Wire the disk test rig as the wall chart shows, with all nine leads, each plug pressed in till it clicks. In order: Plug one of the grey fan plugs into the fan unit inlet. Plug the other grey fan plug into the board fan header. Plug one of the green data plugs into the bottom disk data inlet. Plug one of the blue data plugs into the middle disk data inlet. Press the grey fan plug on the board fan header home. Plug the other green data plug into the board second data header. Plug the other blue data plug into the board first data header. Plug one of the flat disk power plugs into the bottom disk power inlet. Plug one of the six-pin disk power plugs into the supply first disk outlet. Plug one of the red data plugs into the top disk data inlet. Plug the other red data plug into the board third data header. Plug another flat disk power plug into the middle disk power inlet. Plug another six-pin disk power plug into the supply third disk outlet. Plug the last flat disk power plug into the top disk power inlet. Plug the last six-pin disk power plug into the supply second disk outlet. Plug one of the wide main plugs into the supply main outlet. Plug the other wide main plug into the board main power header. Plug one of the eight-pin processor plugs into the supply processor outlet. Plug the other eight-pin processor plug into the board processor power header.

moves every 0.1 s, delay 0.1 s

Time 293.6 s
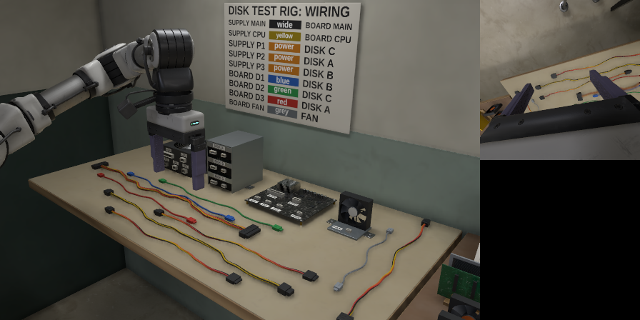C520 R470575437499600500431499572110e427533515

hold
B500498500
B502494500
B504487500
B505480500
B507473500
B508468500
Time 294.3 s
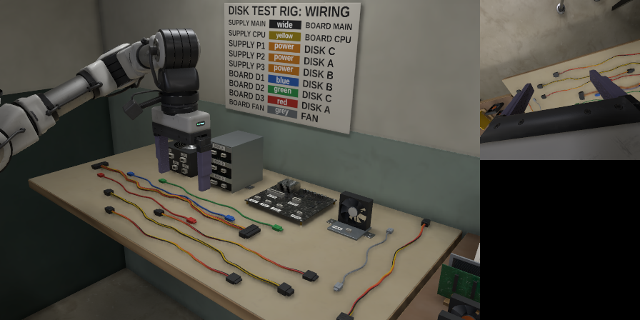C520 R475575434499600500431499572110e434533511

B510464500
B510460500
B511457500
B511456499
B512456499
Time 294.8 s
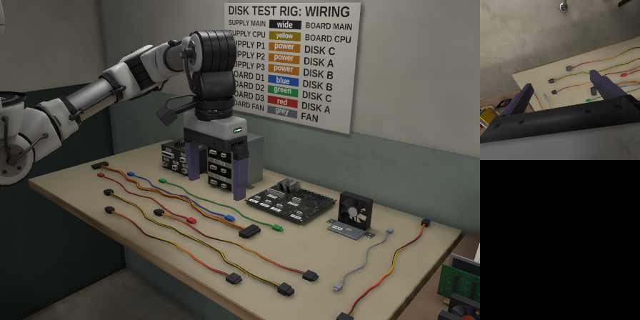C520 R492575424499600500431499572110e451533500

B512456500
B511457500
B510460500
B509464500
B508469500
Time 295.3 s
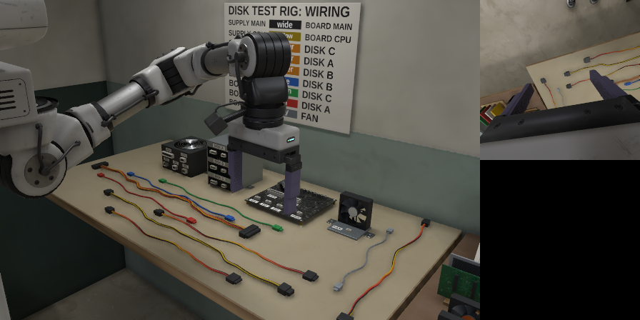C520 R511575412499600500431499572110e470533489

B507474500
B505480500
B504487500
B502494500
hold
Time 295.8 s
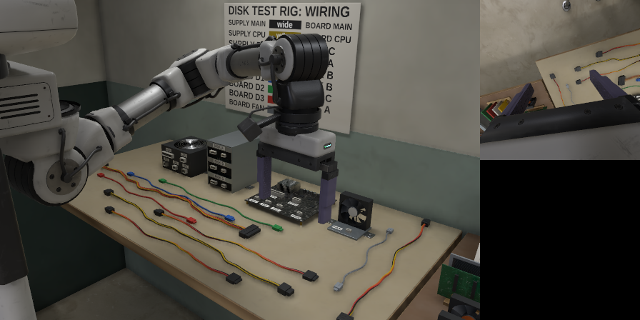C520 R520575406499600500431499572110e478533484

hold
hold
hold
hold
hold
R501497502499506501460
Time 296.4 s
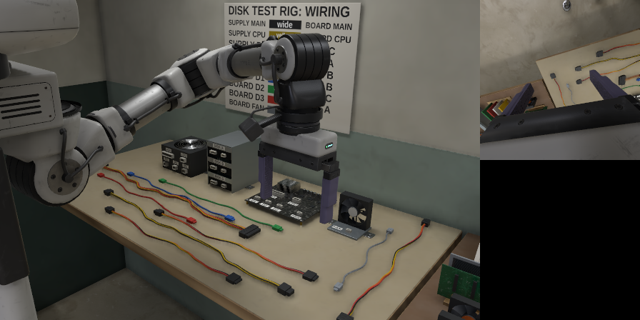C520 R520575406499600500431499572110e477533484

R504495504498512503460
R508494509496520505460
R512495514496525507500e502506501
R518496522496529508460e501500499
R523496527497531508460e502494495
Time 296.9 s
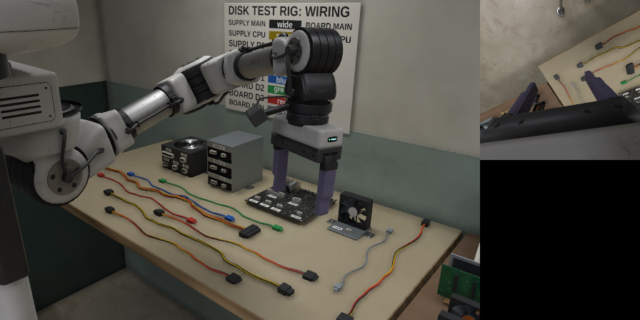C520 R524573411491600496455499589078e479536485

R527497531497532509460e506494491
R529498534499533510464e508489486
R530499536500533510500e512490482
R531501537501533509500e515493479
R532503537502532509500e515487474
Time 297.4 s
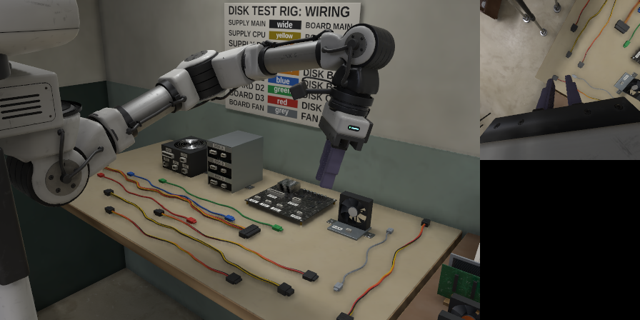C520 R538572427473596502509500600021e483533478

R533504538504532509500e513479469
R533505538505533508500e513479466
R533506539506533508500e514488467
R533509539507533507500e515498471
R533511538508533507500e515506477
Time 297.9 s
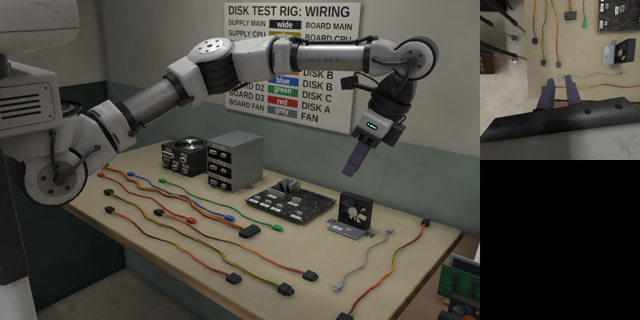C520 R554574446465590525560501580021e491527462

R532514537508533506500e513510484
R532516537509533505500
R532519538510533504500
R532521537511534503500
R531524535511533502500e498506510
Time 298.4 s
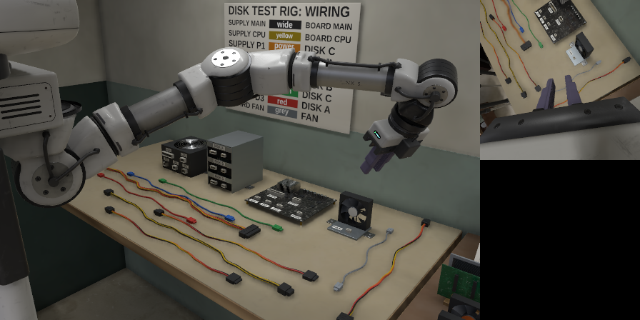C520 R570582464479582553593501536021e495533458

R530528534511533501500e495504514
R529533532510533500500e493510522
R527539531510532499500e490517529
R524546526509530498500
R520552521508528497500
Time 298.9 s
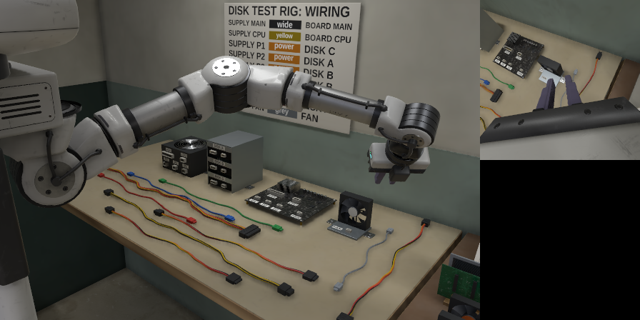C520 R584598480512571569598501483021e492539468

R515554514506523497500
R509550508504517497500e497519514
R505539503503511498500
R502527501501506499500
R500515499500503499500
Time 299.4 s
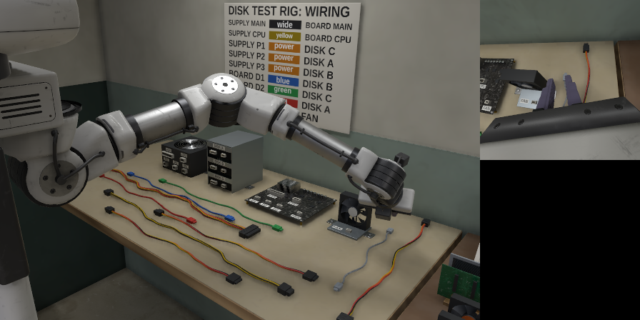C520 R590620486535564568589501454021e491547475

hold
hold
hold
hold
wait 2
R504506506500500500503
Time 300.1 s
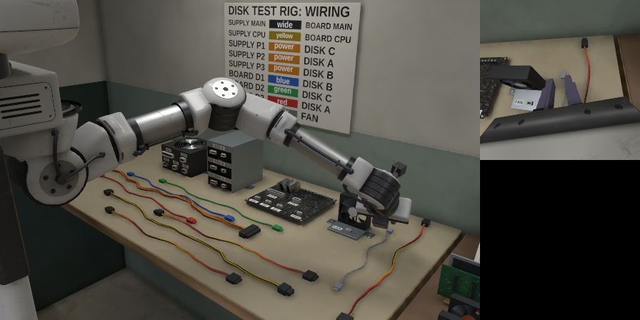C520 R590623486537564567588500452021e490548475

R509513512
R512520517
R513523517
R510522515
R507519510501500500500
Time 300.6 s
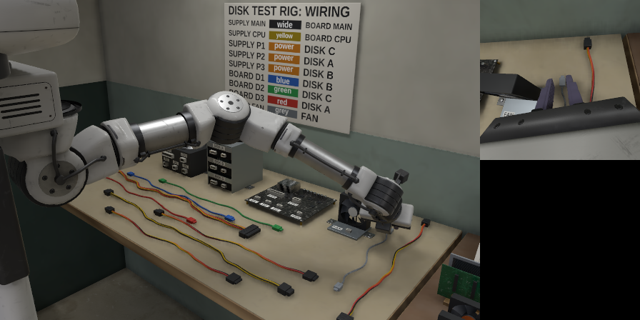C520 R595632493536565567588500453024e493557474

R504513505e505509494
R501509502500500500500
R501507501
hold
hold
hold
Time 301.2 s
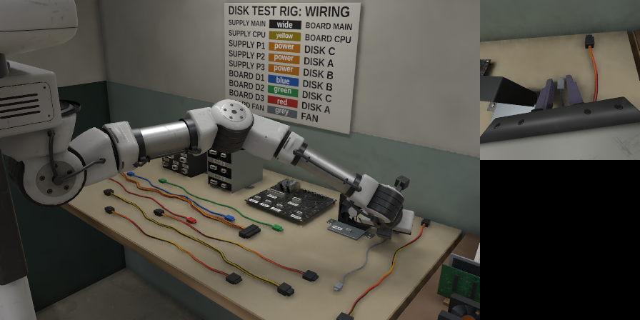C520 R596634494536564568588500453024e494559472

hold
hold
hold
R500506501499500500476
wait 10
R499494498498497501500
R496483497496492502500
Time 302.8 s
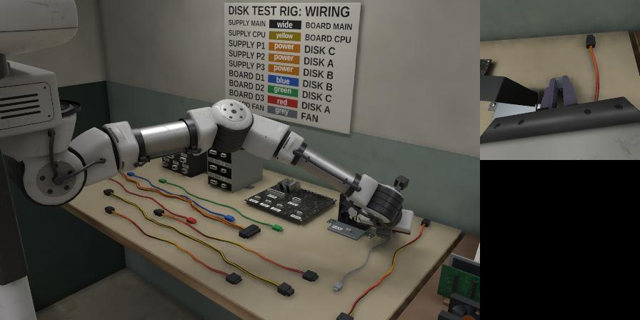C520 R595634494536564568588500453011e494559472

R492476495493485503500
R488479491490479504500
R486487488486474503500
R484492489484471503500
R483494490484470501500e510506480
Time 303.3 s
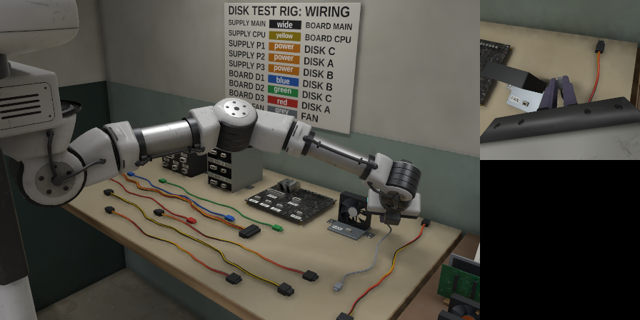C520 R590626490511576564599500484011e498559466

R483494490484471500500e509504482
R483495491484471498500
R483496493484470497500
R483497493484470495500
R484497493485470493500
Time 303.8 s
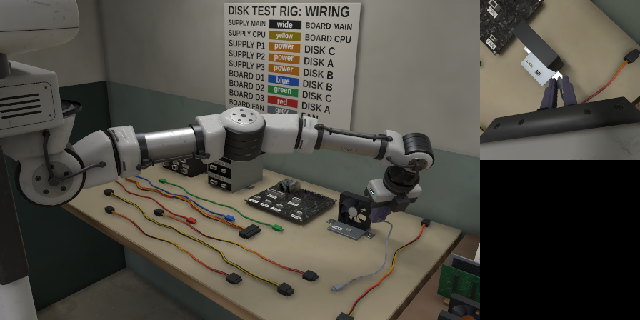C520 R582623486485591539594500535011e500560462

R484497495486470491500
R484497495486470490500e477492538
R485497496487471489500
R485497496489471488500
R486498496490470486500
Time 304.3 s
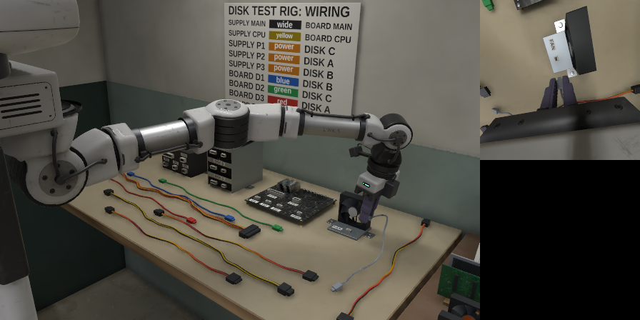C520 R574621483489599509564500576011e488558480

R487499497491470485500e460498542
R488498498493470485500e459498537
R489498499495471484500e459497533
R489498499496471483500e458497530
R490499500498470483500e462495524
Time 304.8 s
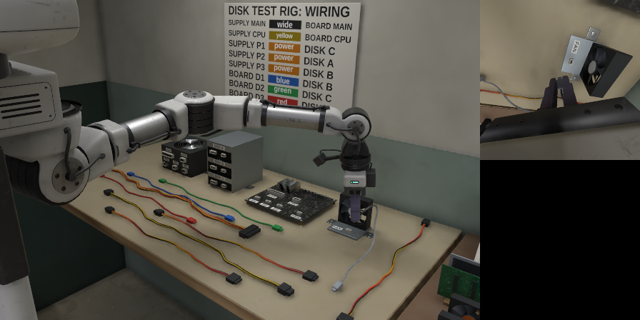C520 R568621482514599498518499598011e468556498

R491499501500470484500e468495518
R492499501501470484500e474492513
R493499502503471484500
R495500504505471484500
R498502506506470485500
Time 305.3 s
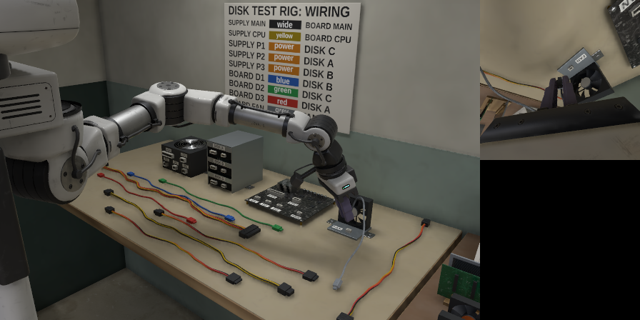C520 R564620483539591514467499594011e456553505

R501504509507470486500
R504507511508474488500e515502493
R508510513508478490500e519505491
R509512514506485494500
R508514511503491497500
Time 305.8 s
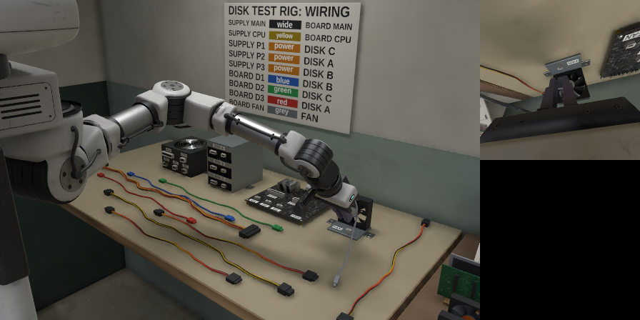C520 R566623488544578544430500571011e462555502

R505509507
hold
hold
hold
hold
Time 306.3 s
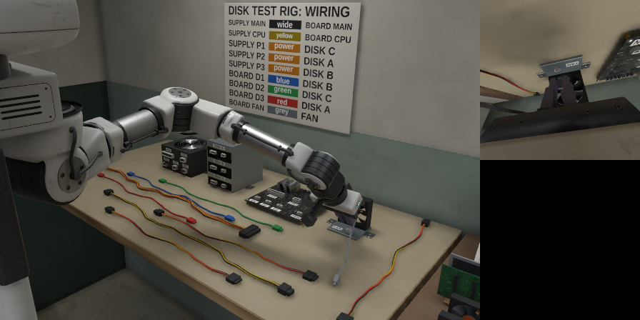C520 R567626490543577548426500568011e464557501

hold
hold
R501503500501500499500
R503506501
R502509500
R501509500
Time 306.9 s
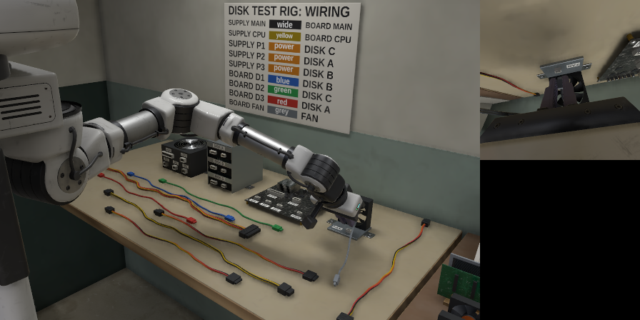C520 R568628491544576548426500567011e464558501

R500509499
R500508500
R500508500
R500509500
R501511500e502503499
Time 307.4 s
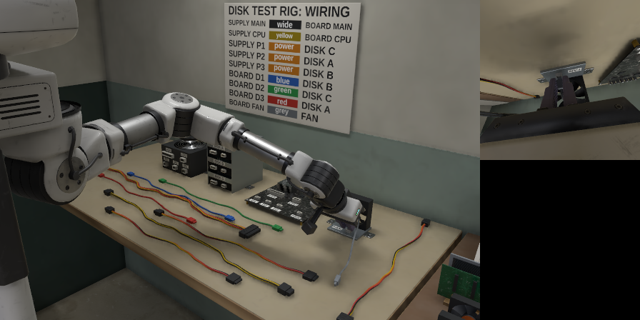C520 R568630491545575549426500567011e464560501

R501513501e502503499
Re502504499
hold
R501510500
R500507500
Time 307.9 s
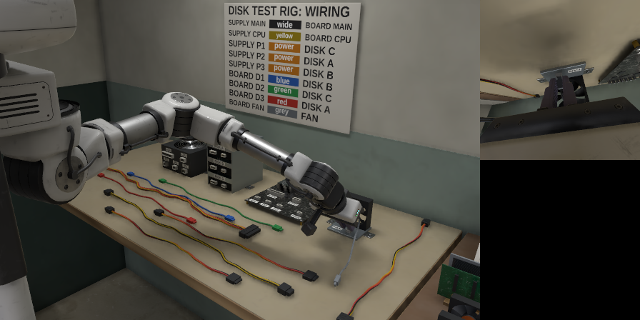C520 R568630491545574549426500567011e465560501

hold
hold
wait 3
R500501500499500500500
R500497500500500500500
R499495499
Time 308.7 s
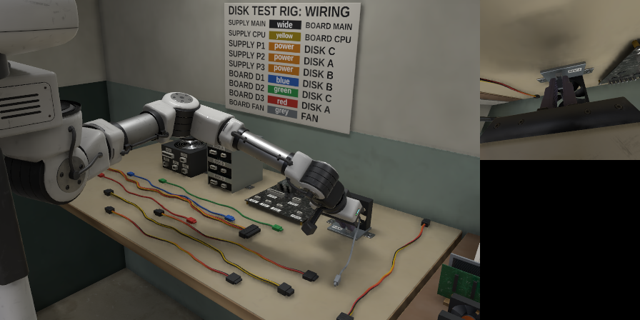C520 R568630491545575549426500567011e464560501

R498495498499500501500
R498498498
R500502500e501496499
R500505500e502500499
R500506500e502501499
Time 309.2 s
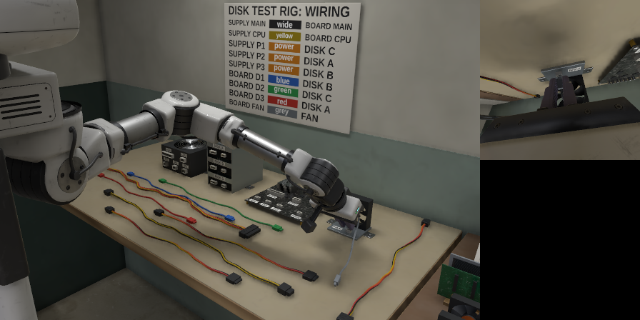C520 R568630490544576548426500567011e464559501

R500507500e500503500
R500510499
R500510499
R500510499
R500510500
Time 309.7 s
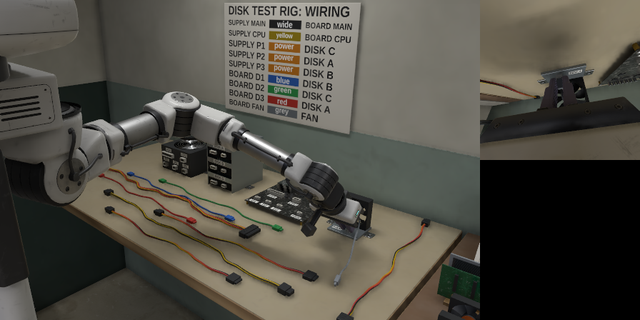C520 R568632490545575549426500567011e464560501

R500506499
R499503499
R499500499
hold
hold
R499500499500500501510
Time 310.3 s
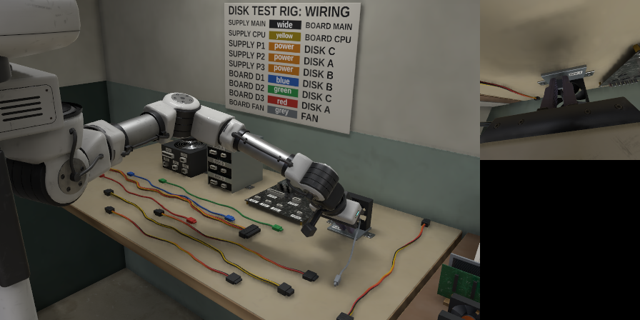C520 R568632490544576548426501567011e464560501

R499500499500500501509
hold
hold
hold
hold
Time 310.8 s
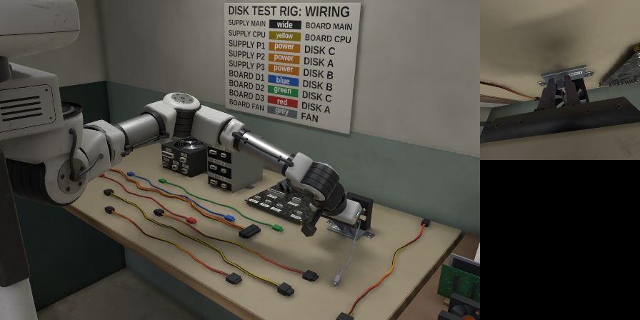C520 R567632490544576548426500567020e464560501

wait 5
R494493492
R486486484
R478474476e492481503
R475466473e489477504
R473456469499500500500e489470502
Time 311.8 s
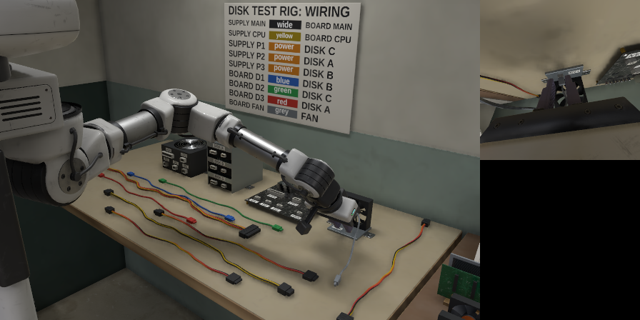C520 R561625483544576548426500567020e461554502

R471452467498500501500e489469500
R471447468496500503500e489467498
R474448469493499507500e492470496
R485459473486498513500e502483494
R498474476479497518500e513498493
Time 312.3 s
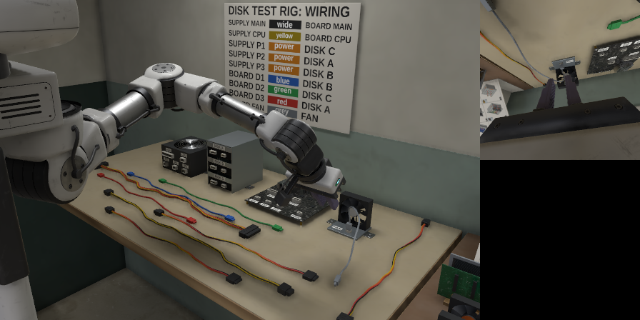C520 R548600468539581543426500567020e457540501

R509489481474496522500e523511491
R515497484473496522500e530519488
R518502486472497522500e533523485
R518503487472497521500e534523482
R517504488472497521500
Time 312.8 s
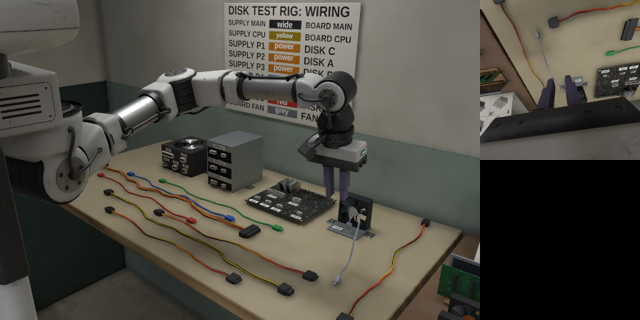C520 R553596459503600503422501562020e471548495

R517505488473497520500
R514509490476497518500
R511512493480497515500
R506515497486498509500
R503516499492499505500
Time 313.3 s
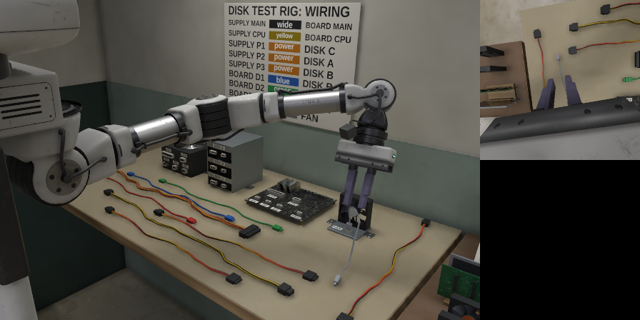C520 R560600454473589462419500558020e486560483

R501512500
hold
hold
hold
hold
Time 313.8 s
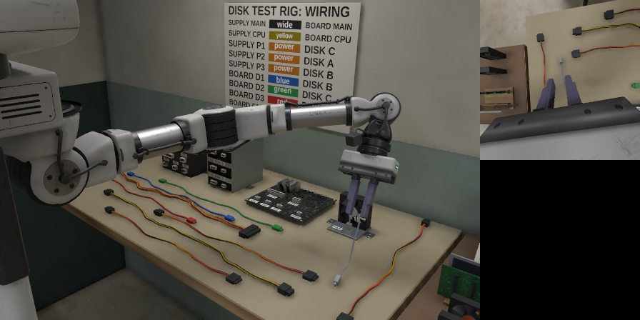C520 R560604454471586459418501558020e487562482

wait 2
R496508496
R492518490500499500500e493508510
R489529485e489514512
R487534482e490520511
R485538480e490523510
